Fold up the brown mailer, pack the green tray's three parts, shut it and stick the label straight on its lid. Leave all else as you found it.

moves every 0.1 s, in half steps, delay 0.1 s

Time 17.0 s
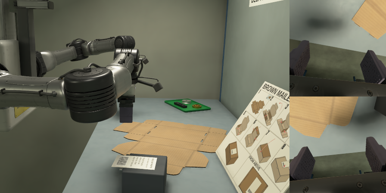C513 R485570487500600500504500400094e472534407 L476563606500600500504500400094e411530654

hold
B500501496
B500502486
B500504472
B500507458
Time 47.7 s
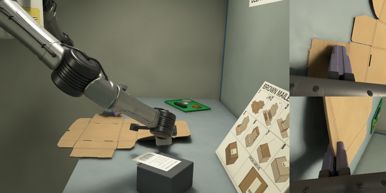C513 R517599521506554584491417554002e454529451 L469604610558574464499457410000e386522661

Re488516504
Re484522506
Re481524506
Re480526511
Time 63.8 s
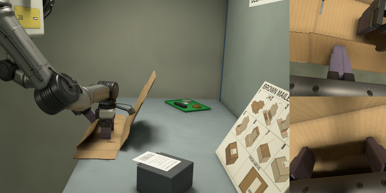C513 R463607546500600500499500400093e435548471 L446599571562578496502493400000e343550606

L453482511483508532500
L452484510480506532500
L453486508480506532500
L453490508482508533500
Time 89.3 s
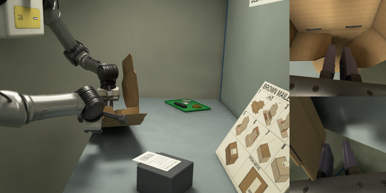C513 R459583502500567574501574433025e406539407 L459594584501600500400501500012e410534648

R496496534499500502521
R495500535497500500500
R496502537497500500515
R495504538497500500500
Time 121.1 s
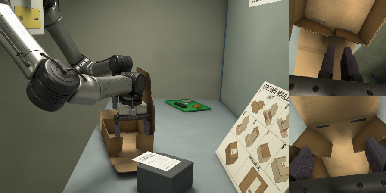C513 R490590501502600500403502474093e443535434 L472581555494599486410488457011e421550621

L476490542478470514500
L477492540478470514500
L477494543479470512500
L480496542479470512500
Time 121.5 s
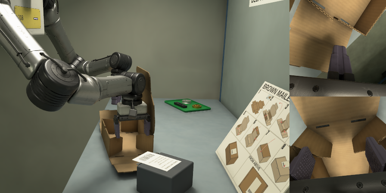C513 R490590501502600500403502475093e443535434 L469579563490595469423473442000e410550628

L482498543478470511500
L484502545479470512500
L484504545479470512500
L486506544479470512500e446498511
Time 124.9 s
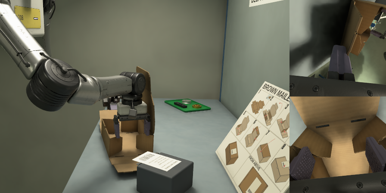C513 R490590501502600500403502475093e443535434 L468594579522552418513415449000e377556620

L502458472518500505512
L503468475515500506500
L502476480514500505523
L502482480510500502500
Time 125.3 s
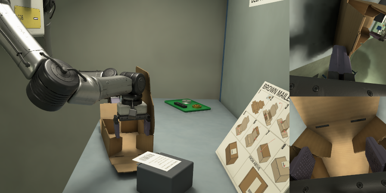C513 R490590501502600500403502475093e443534434 L469586574520562424516422440000e378556622

L502486477506500502533
L501490474503500502500
L501492474502500501528
L503494475502500501500
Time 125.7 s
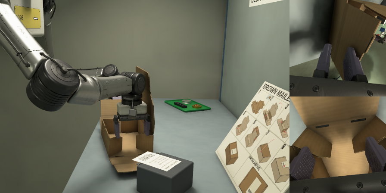C513 R490590501502600500403502475092e443534434 L471583569520566428517425436030e381556621

L502496477503500502520
L503498475
L504500466503500500511
L507504459503500500500
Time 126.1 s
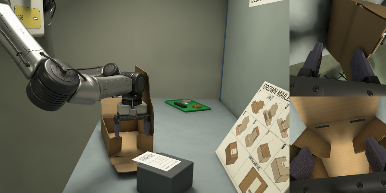C513 R490590501502600499403501475093e443534434 L471582566519568429518426435056e383557619

L510506444503500502500
L514510424505500503500
L517514409508500503500
R498500489500500500500 L499502487500500500500
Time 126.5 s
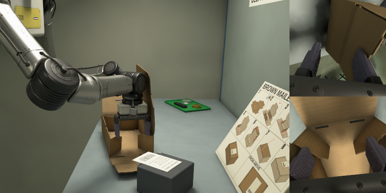C513 R490590500501600497403501475094e443534433 L473580564520569430517428433058e385558618

L491504503
L492508511503500502496
hold
hold
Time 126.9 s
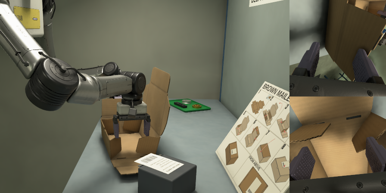C513 R490590499501600497403500475094e444534433 L473580562519568429517427434062e386558618

hold
hold
hold
hold
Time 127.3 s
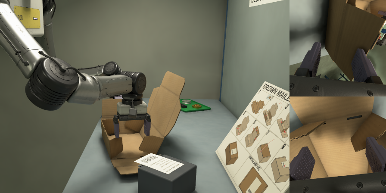C513 R490590498501600498403500475094e443533433 L473580562519569430517427434058e386558618

R500508500 L500502500500500500504
R500512500
R500516500 L501506496
R496518499 L501510488500498503500
R494518498 L502510480503498502500
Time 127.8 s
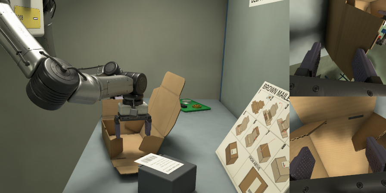C513 R491590499501600498403500475093e444534433 L473581562519569430517427433062e386558618

L503508471506500502500
L505506462
L508502457503500502500
L509502455
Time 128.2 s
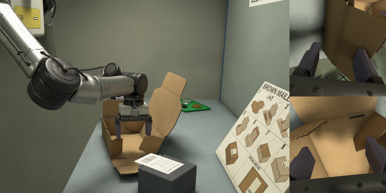C513 R491591499500600498403500475093e444534434 L474582557519571432518429432062e388559615

L508504457e515510464
L507512459
L507518459
L506526463
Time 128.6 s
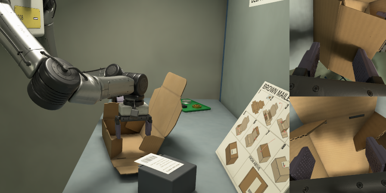C513 R491591499500600498403500475093e444534434 L477583548518572433519430431062e392561608

L506530467
L502522480
hold
hold
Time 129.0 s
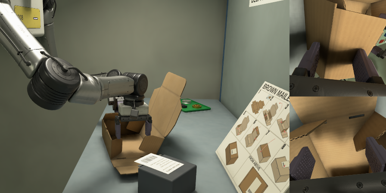C513 R491591499500600498403499475093e444534434 L478588542519571432519430431062e394562603

hold
hold
R495482487
R500456476501500498500
R513456453504498498500
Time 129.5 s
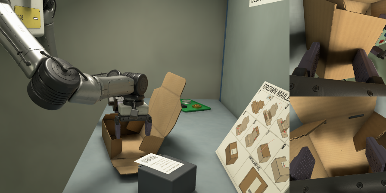C513 R490590499500600498403499475094e444533433 L478588542519571432519430431062e394562603

R521480442506498499500 L501502498500500500500
R515496457 L500502500
R504500483
R502500501500500500500
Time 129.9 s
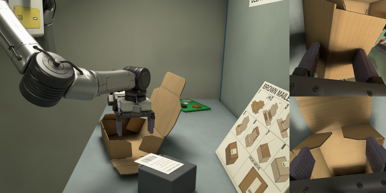C513 R493584489500600500403500475094e443529425 L478588542519571432519430432062e394562603

hold
R500500500
R501502498
R509508501
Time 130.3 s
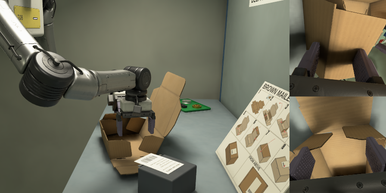C513 R493584489500600500403500475094e443529425 L478588542519571432519429432062e393562603

R515514503
R513516502
R506518499
R500516500
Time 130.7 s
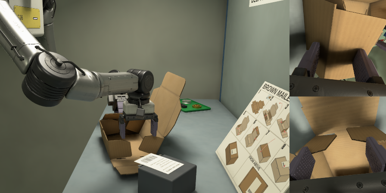C513 R495587489500600500403500475094e444529426 L478588542519571432519429432062e393562603

R497514500500498500492
R493518500
R488520499499500504484
R484522499
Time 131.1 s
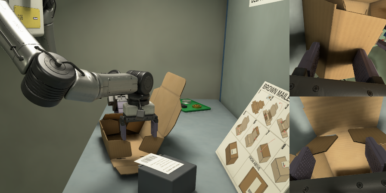C513 R496587489503600501403503474087e443530426 L478588542519571432519429432062e393562603

R485522497498500506488
R485522497
R488520499498500503494
R488522506
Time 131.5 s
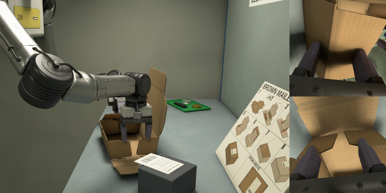C513 R493589489502600501403502474064e442530425 L478588542519571432519429432062e393562603

R487522515
R485526521
R484530523e494520523
R487530515
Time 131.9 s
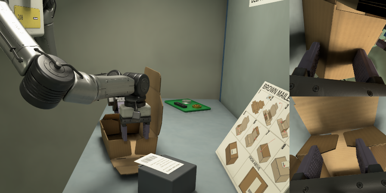C513 R493589491502600500403502474061e442531427 L478588542519571432519430432062e393562603

hold
hold
hold
R492526494498500503494 L497506493514500505500
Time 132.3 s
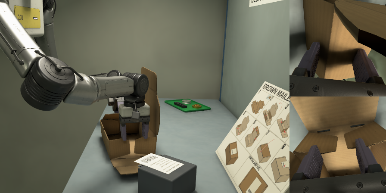C513 R492590494502600501403502474061e442533429 L478588542519571432519430432062e393562603

L497510491527500507500
L498510489533500508500
L499510492535500510500
L500512493535500510500
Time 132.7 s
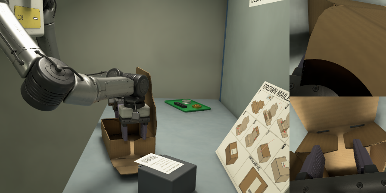C513 R492591494501600501404501474053e442533429 L478589541515583446522444420062e397562602

L499512494535500510500
L499512494535500510500
L498512496535500510500
L500512497535500510500
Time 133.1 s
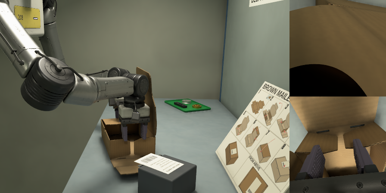C513 R492591494501600501404501474053e442533429 L478592540509594468525466409062e404562598

L500512497533500508500
L500512497533500508500
L497512498530500509500
L497508498520498507500
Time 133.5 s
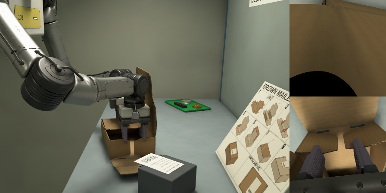C513 R492591494501600501404501474053e442533429 L479594540503600491526490404062e412561593

hold
L497502500502500501500
hold
L497504500500500500482
L495514507504500501500
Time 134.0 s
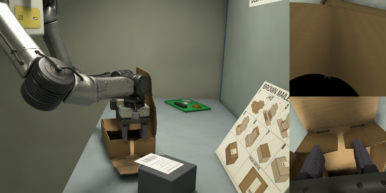C513 R492591494501600501404501474053e442533429 L479594539501600497526497404062e414560591

L494526513508498503500
L494536513
L495542504502500501480
L492538504500500500500
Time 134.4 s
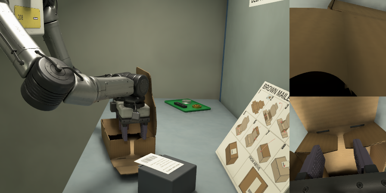C513 R492591494501600500404501474053e442533429 L478598542500600501527501404045e414560592

L493530503498500499480
L493526503
L492526504500498500490
L491528509502498501490
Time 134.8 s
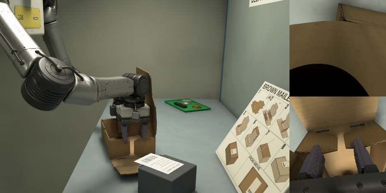C513 R492591494501600501404501474053e442533429 L478602544500600500526500403025e413560593

L489530512503498500490
L490530510504498501490
R492522490499502502500 L490530510
hold
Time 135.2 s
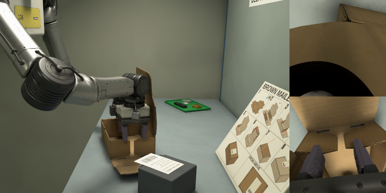C513 R492591494501600501404501473053e442533429 L478602544501600498526498403022e412560595

L491530509506498502490
hold
hold
L491534509
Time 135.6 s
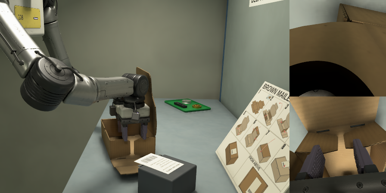C513 R492591494502600501404502474053e441533429 L478602544501600498526498403021e412561595

L491538509
L491546509
L491552509
L490550508
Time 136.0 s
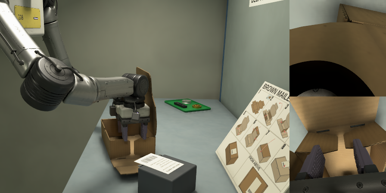C513 R492591494502600501404502474053e441533429 L478602545501600499526499403021e412560594

R491520491 L489536505500498503495
R491506484 L489524505
R493488475498502503460 L489516505502498501491
R488466465498500503460 L489514505503498502491
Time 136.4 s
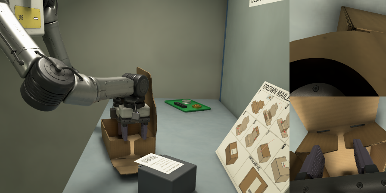C513 R492590493501600501403502474054e441533428 L478604545501600500526499404018e412561594

R486450461499500502460 L489512505503498502491
R490448452500500500460
R491456447 L493514500502500501493
R493474461500500500460 L493514500502500501494
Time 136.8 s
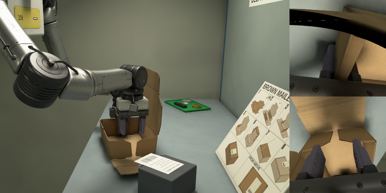C513 R490581485501600500403501474047e440528420 L477604546501600500527499404012e411561595

R496492485500500500461 L494514498502500501495
L494514498502500501495
L494514498502500501495
hold
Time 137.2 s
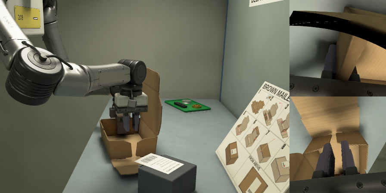C513 R489578480501600500403501474011e439526416 L477604546501600500527499404010e411561595

hold
hold
hold
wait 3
R485496511506490499500 L486510512500502500500
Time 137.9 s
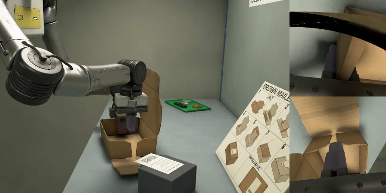C513 R489578480501600500403501474000e439526416 L477604546500600500527500404009e411561595

R471492524511478495500 L477508526500506500500
R461490531513472492500 L471506538502508501500
R464488534513472492500 L473504542502508501500
R467486533513474492500 L477504540500508500500
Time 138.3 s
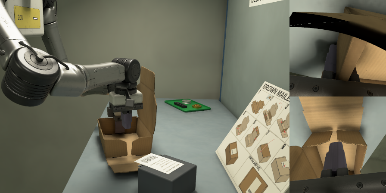C513 R485577484503600506407506463000e437526414 L474604550500600500523500403009e409561599

R468488532513474492500 L478504538500510500500
R465490532513474492500 L476504537500510500500
R467490533514472490500 L477504540502508501500
R469490534514472490500 L477504540502508501500
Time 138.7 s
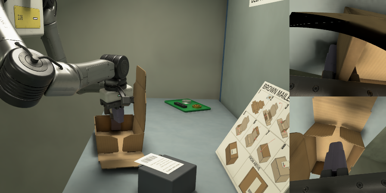C513 R478574491507598516417515447000e435527412 L470604558500600500517500402009e404560607

R469490534513474492500 L477504540500508500500
R470492535513474492500 L475504539500510500500
R469494537511472491500 L475504539502510501500
R469496537511472491500 L476504537500510500500
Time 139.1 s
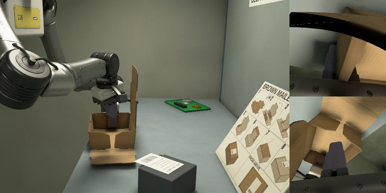C513 R472571498510596527430526434000e433527411 L465604566500600500512500401009e399558614

R471496538512474489500 L476504537500508500500
R472496537514474490500 L477506540500508500500
R472498537512474489500 L476506537500510500500
R471500538511474491500 L477510540502510501500
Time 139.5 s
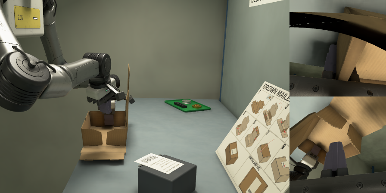C513 R466570506511592537446537424000e432529412 L461604573500600500506500400009e395556622

R474500538511472491500 L476512537502508501500
R488500524512470489500 L482514526
R503500509511466488500
R512498501511466488500
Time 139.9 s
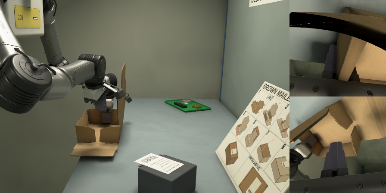C513 R462570513509588547465547419000e432530413 L458604579500600500500500400009e392553628

R513498502512466489500
R510500502511464491500
R512500501510466490500
R507498500507480493500
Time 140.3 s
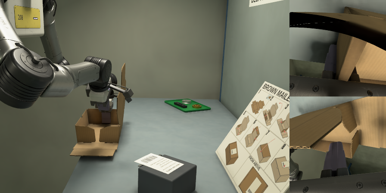C513 R464570513503583555490555417000e434526411 L458604580500600500500500400009e392553628

R500500500
R497500500500498500500
hold
hold
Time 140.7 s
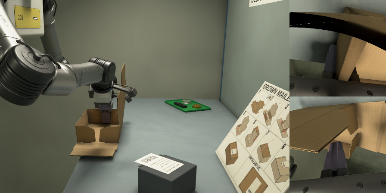C513 R465570513500582558500558418000e435525411 L458604580500600500500500400009e392553628

hold
hold
R497500500
R496500502
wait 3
R522500496
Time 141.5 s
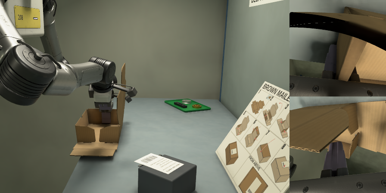C513 R465570514500582558500558418000e435525411 L458604580500600500500500400009e392553628

R543502494500498500500
R555502495
R550504498
R549506503
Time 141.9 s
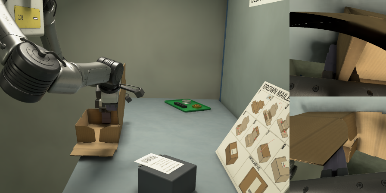C513 R472570513500582558501558418000e438524412 L458604580500600500500500400009e392553628

R548510504
R548516509 L493514503500502500500
R544518514
R540518523
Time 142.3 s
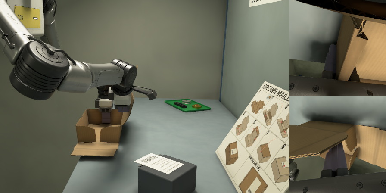C513 R483572514499582558501558418000e442523417 L458604580500600500501500400009e391553628

R534518528
R520512521
R502506504
R474502474
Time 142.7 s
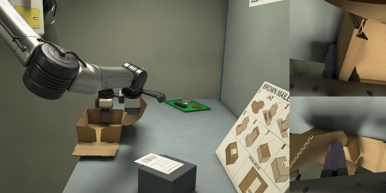C513 R490575518499582558501558418000e446525423 L458604580500600500502500400009e391553628

R448502449
R427502440
R420500447
R417498454
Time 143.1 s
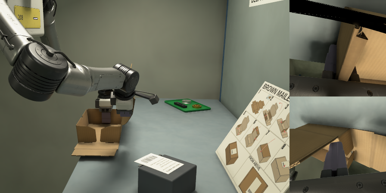C513 R481575510500582558501558418000e440524414 L458604580500600500501500400009e391553628

R417502454502502501500
R417518454504510501500
R417536454510520500500
R417544454513524499500
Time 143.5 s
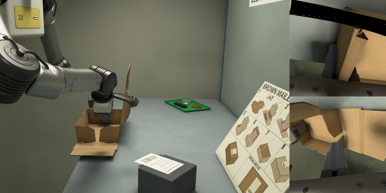C513 R465576501502581559499559419000e427523402 L458604580500600500500500400009e391553628

R420546454514526498500
R426548453512526496500
R429554451512526496500
R436562448512526496500
